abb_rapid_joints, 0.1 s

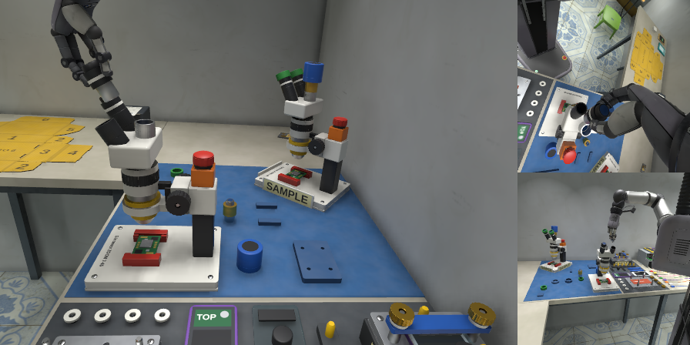R joints 154 55 49 127 -53 -72 -39, 348 -132 331, 14 -42 -90, -4 90 -43, 23, tips 11 22 104, 20 59 105, 5 58 105, -8 36 47. Torso joints 822. Base. Camera 63 -561 413, 79 46 -42, 53 -85 7
MoveAbsJ [154.4,55.4,48.8,127.4,-52.6,-71.8,-39.0], vmax, fine, tool0;
g_MoveTo 23.5;
Set_thumb [11.4,22.2,103.8];
Set_index [19.8,58.7,104.8];
Set_middle [4.8,57.9,104.9];
Set_ring [-8.1,35.8,46.8];
Set_torso [821.6];
Set_base [0.0,0.0,0.0];

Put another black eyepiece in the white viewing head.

MoveAbsJ [153.0,56.3,50.2,132.3,-54.4,-69.7,-34.2], vmax, fine, tool0;
g_MoveTo 8.9;
Set_thumb [12.6,35.2,100.1];
Set_index [18.8,50.8,103.0];
Set_middle [4.8,52.4,103.3];
Set_ring [-8.1,35.8,46.7];
Set_base [0.2,0.1,0.0];
